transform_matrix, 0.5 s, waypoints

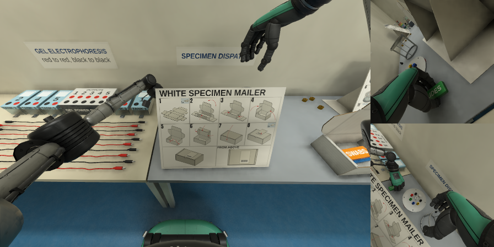R 522 -201 1154, -1 0 -100, 94 34 -1, 54, tips 15 12 124, 21 81 126, 4 81 125, -12 82 122, -28 84 109. L 614 54 836, 9 -3 -100, 11 99 -2, 29, tips 15 -22 125, 21 -66 126, 4 -66 126, -12 -65 122, -28 -67 110. Base. Head 0 40. Camera 138 0 1296, 68 0 -73, 0 -100 0
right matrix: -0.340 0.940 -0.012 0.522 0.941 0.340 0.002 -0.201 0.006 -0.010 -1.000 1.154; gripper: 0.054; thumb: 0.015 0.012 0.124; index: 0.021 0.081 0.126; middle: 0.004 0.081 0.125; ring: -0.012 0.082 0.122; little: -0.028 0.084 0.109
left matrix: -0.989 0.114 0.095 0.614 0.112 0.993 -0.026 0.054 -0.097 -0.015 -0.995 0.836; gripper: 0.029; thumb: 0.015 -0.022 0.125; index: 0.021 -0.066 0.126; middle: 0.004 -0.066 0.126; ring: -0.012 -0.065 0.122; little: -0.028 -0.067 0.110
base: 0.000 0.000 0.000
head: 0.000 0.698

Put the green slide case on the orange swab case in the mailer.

right matrix: -0.340 0.940 -0.012 0.523 0.941 0.340 0.002 -0.201 0.006 -0.011 -1.000 1.154; index: 0.021 0.080 0.126; middle: 0.004 0.080 0.125; little: -0.028 0.083 0.109
left matrix: -0.990 0.106 0.093 0.614 0.104 0.994 -0.027 0.054 -0.096 -0.017 -0.995 0.870; gripper: 0.012; thumb: 0.015 -0.037 0.121; index: 0.021 -0.058 0.123; middle: 0.005 -0.062 0.124; ring: -0.012 -0.062 0.121; little: -0.028 -0.062 0.110
